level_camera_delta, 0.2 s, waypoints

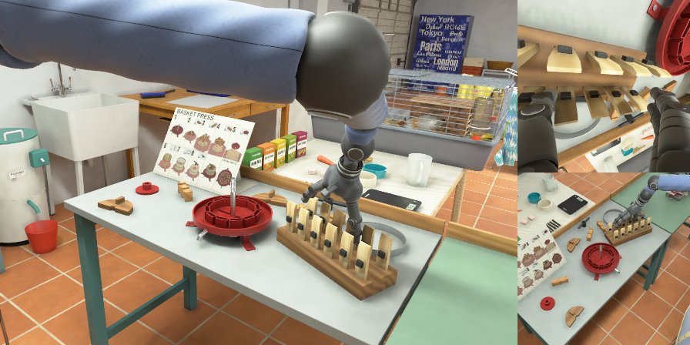R 221 490 1018, -7 90 43, -64 -37 68, 152, tips 0 -92 176, 15 89 178, -15 91 178. Base. Camera 1415, 1 34 94, 100 -4 0

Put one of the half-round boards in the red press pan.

R504489536503504500497t500501500i500501500m500499500 B500500500
